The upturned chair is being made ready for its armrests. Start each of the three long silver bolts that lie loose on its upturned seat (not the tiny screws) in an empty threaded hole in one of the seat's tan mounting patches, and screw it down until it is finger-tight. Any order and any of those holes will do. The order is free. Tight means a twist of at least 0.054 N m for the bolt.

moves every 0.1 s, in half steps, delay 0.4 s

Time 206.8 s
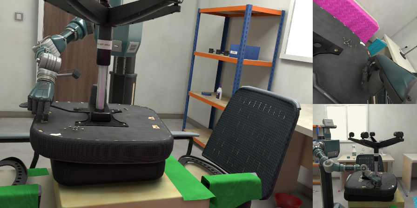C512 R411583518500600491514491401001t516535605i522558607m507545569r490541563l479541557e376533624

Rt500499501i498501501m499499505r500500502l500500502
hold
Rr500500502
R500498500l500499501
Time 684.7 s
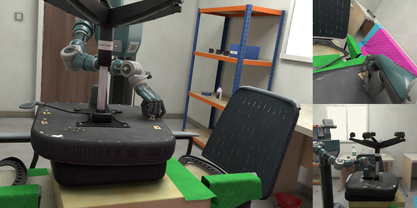C512 R505583564507600495583491445002t509534606i527557608m506545576r490541569l479540561e409537620

Rt504502499i498497498
Rt504502499i497497498
Rt505502498
Rt505502498i497497498
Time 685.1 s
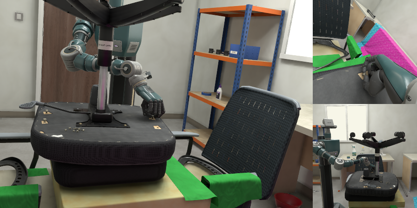C512 R505583564507600495583491445000t512537606i525553608m506545576r490541569l479540561e409537620

Rt505503498i497497498
Rt505503498
hold
Rt502499500i499501500
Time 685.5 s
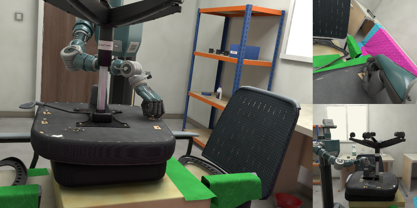C512 R505583564507600495583491445000t515535606i521554608m506545576r490541569l479540561e409537620

Rt502498500i499503500
Rt502497500i499505500
Rt500498500i500504500
Rt495499500i504502500
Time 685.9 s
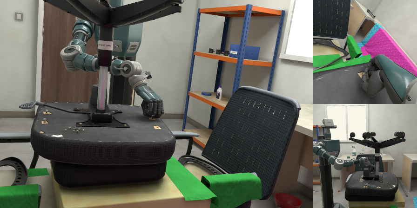C512 R505583564507600495583491445001t518534606i519556609m506545576r490541569l479540561e409537620

Rt491501500i508499500
Rt491502500i509497500
Rt494503500i505496499
Rt499504500i500495499
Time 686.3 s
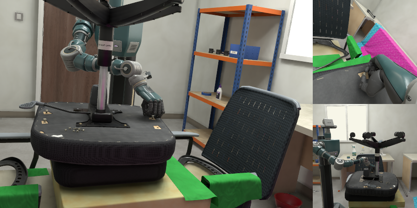C512 R505583564507600495583491445006t517532606i521560609m506545576r490541569l479540561e409537620

Rt503506499i497493498
Rt504506498i496494498
Rt504503499
Ri497497499
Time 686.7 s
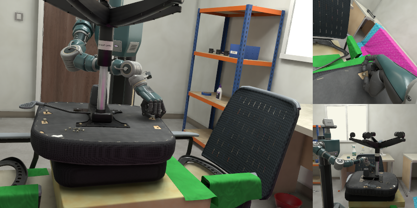C512 R505583564507600495583491445000t510535606i527555608m506545576r490541569l479540561e409537620

Rt504502499
Ri497497498
Rt505502499i497497498
Ri497497498
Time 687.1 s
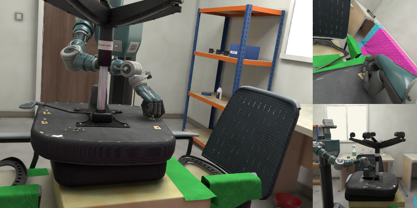C512 R505583564507600495583491445000t512537606i525553608m506545576r490541569l479540561e409537620

Rt505503498i497497498
Rt505503498
hold
Rt503498500i499503500
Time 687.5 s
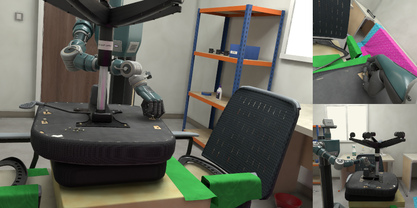C512 R505583564507600495583491445000t514536607i521554609m506545576r490541569l479540561e409536620

Rt503497500i500505500
Rt502497500
Rt498498500i503503500
Rt493500500i506500500
